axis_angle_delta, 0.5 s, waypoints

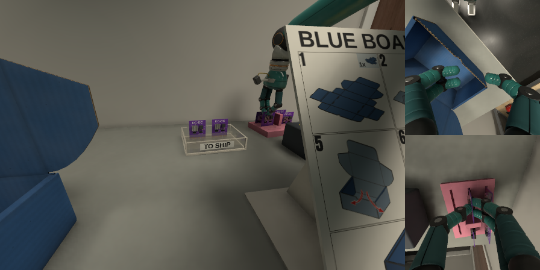R 336 -689 929, 8 -8 -99, 81 -58 12, 0, tips 0 -8 145, 12 5 146, -12 6 146. L 411 138 996, 0 0 -100, -2 100 0, 40, tips 0 29 130, 12 -28 130, -12 -28 130. Base. Head -51 22. Camera 166 -73 1069, 58 -73 -37, -78 -62 0

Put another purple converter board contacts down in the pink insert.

right position: 0.0 0.0 -1.1; thumb: 0.0 1.1 -0.6; index: 0.0 -0.9 -0.4; middle: 0.0 -0.8 -0.4
left position: 0.0 0.0 0.0; gripper: 4.0; thumb: 0.0 0.0 0.0; index: 0.0 -0.1 0.0; middle: 0.0 0.0 -0.1
base: 0.0 0.0 0.0
